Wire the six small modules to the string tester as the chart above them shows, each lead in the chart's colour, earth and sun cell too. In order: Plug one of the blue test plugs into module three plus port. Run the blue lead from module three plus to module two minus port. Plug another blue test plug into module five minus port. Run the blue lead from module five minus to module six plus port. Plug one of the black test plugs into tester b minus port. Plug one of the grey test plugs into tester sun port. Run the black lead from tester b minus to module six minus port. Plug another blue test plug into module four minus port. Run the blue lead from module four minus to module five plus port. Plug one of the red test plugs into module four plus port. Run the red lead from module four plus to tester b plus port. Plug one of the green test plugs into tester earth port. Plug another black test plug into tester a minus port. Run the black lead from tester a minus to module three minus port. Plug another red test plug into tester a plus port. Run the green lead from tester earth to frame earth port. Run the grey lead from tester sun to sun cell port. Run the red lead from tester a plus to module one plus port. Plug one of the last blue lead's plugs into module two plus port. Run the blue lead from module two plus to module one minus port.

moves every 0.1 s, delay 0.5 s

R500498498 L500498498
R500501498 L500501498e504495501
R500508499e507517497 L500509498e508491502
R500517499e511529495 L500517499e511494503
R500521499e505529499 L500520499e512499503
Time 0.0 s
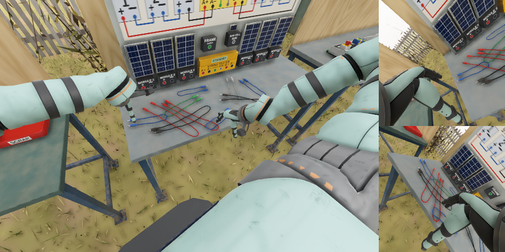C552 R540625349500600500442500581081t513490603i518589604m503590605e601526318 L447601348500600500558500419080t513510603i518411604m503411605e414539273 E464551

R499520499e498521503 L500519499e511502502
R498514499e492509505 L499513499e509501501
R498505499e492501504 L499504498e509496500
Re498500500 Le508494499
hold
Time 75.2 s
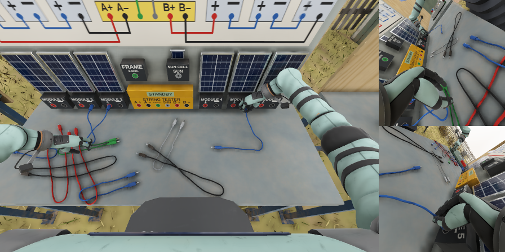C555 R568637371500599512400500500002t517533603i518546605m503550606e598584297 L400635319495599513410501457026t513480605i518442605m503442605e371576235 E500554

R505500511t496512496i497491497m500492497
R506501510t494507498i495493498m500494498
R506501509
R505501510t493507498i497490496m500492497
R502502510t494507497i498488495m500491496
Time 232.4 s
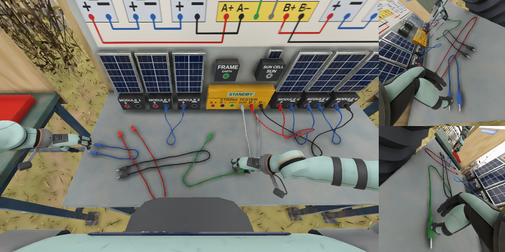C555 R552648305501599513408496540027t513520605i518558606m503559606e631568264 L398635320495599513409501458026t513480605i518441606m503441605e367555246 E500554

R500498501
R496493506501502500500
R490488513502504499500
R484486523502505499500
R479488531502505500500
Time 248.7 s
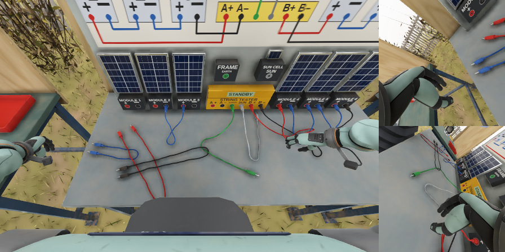C555 R604635321506599513409500542026t512520604i518558605m503558605e636546253 L379626310482598499531505405026t513480605i518441606m503441605e382590216 E500554

R506501499 B499442501
B499439501
B499440501
B499445501
B499452501
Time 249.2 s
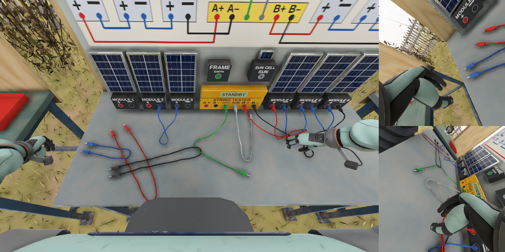C555 R606635321507599513409501542026t512520604i518558605m503558605e640547253 L380627310483599499531504405026t513480605i518441606m503441605e385590216 E500554

B500461501
B500473501
B500486500
hold
hold
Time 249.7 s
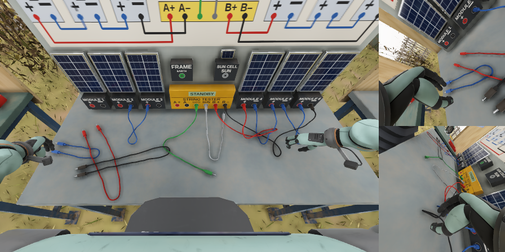C555 R604636321506599513409500542026t512520604i518558605m503558605e635546253 L378625310482598499531505405026t513480605i518441606m503441605e380590216 E500554

hold
hold
hold
hold
hold
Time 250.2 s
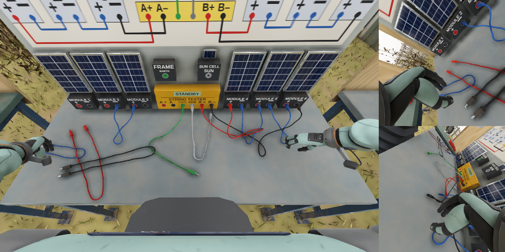C555 R603636321506599513409500542026t512520604i518558605m503558605e634546253 L377625310482598499531505405026t513480605i518441606m503441605e379590216 E500554

hold
hold
L498502500
L499511500
L500521499
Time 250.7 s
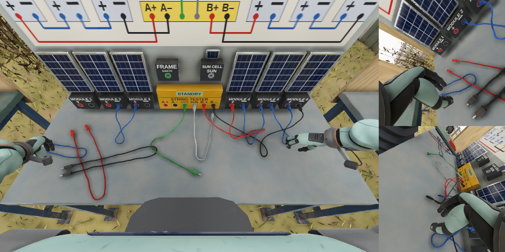C555 R604635321506599513409500542026t512520604i518558605m503558605e636546253 L379626310482598499531505405026t513480605i518441606m503441605e381590216 E500554

L499531499
L499538500
L499531500
L499518500
L499508500
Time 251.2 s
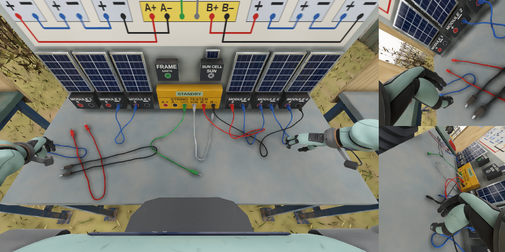C555 R604635321506599513409500542026t512520604i518558605m503558605e637546253 L379628310482598499531504405026t513480605i518441606m503441605e383591216 E500554

hold
hold
hold
hold
L500504499t500498500i500503500m500502500
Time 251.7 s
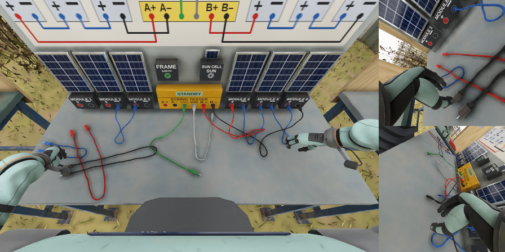C555 R604635321506599513409500542026t512520604i518558605m503558605e636546253 L378645310482598499531504405026t513480605i518441606m503441605e388598215 E500554

L501510499t500495499i500505499
L501513500500499499500t500499500i500502500
L501514499
L501512499i500499500
L500509500
L500506500
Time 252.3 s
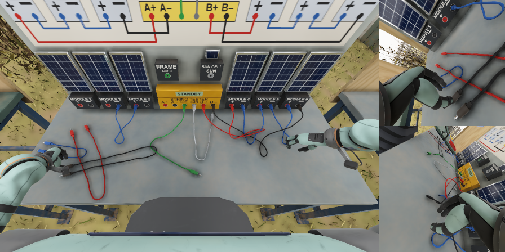C555 R604635321506599513409500542026t512520604i518558605m503558605e636546253 L378646310482598499531504405025t513479605i518442606m503441605e388599215 E500554

L500503499
hold
L499500500
hold
hold
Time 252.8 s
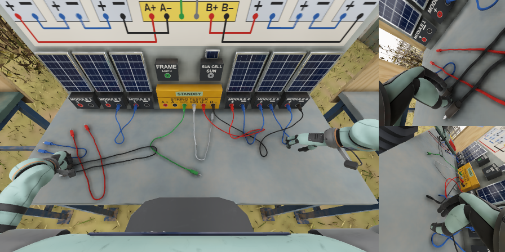C555 R604635321506599513409500542026t512520604i518558605m503558605e636546253 L379653310483599499532504405022t513478604i518444605m503443605e391602216 E500554

Lt500497500i500502500m500503500
Lt500495500i500505500m500505500
Lm500505500
Lt500495500i500505500m500505500
Lt500495500i500505500m500505500
Lt500495500i500505500m500506500
Lt500498500i500502500m501501500
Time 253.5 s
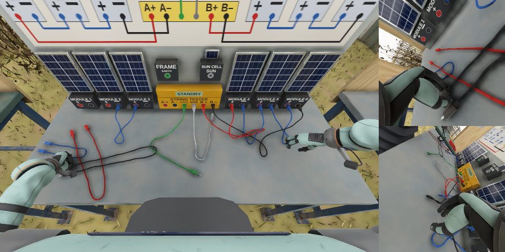C555 R604635321506599513409500542026t512520604i518558605m503558605e636546253 L378654310483599499532504405021t513478604i518444605m503444605e391602216 E500554

Lt501491497i500504498m501502498
Lt502484494i499509496m501505497
Lt502479492i499512495m500507497
Lt502481493m500507497
Lt502481493
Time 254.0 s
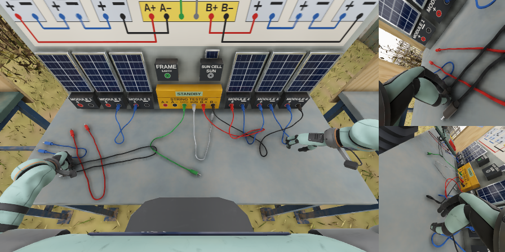C555 R604635321506599513409500542026t512520604i518558605m503558605e636546253 L378654310483599499532504405011t512474605i518450606m503450606e391602216 E500554

L500499500
L500494500
L499488501
L500476506500503500500
L502464512500507500500
